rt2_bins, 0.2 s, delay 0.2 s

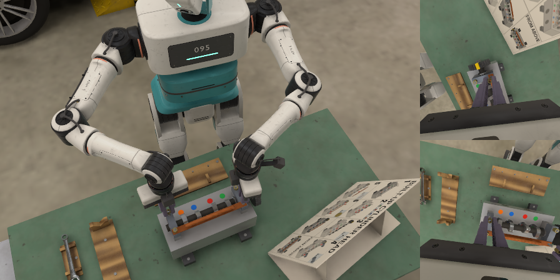R 524 -213 186, 0 -1 -100, -18 98 -1, 12. L 547 16 195, -1 0 -100, 100 -4 -1, 12. Base. Camera 1039 -197 1342, -52 12 -84, 26 96 -2

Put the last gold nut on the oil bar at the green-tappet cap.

0 128 128 128 128 128 128 255 128 128 128 128 128 128 255 128 128 128
